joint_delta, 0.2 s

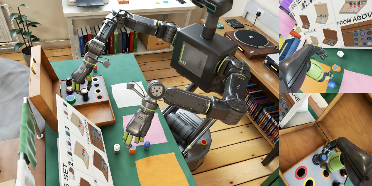R joints 110 39 -109 80 84 -58 44, 628 -218 863, -4 2 -100, 100 3 -4, 26, tips 16 25 124, 24 66 125, 6 66 126, -10 43 56, -22 42 51. L joints 98 29 -85 80 -119 85 -113, 627 154 889, 0 -1 -100, -96 -28 0, 50, tips 15 -14 124, 24 -79 126, 6 -79 125, -10 -40 66, -21 -39 59. Torso joints 236. Base. Camera 991 526 1635, -51 -51 -69, -76 65 8

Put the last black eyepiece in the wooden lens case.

R498496497498495497501485t500515496i499492498m500492497r500500500l500500500 L500500500500500500500499t500500500i500501500m500501500r500500500l501500501
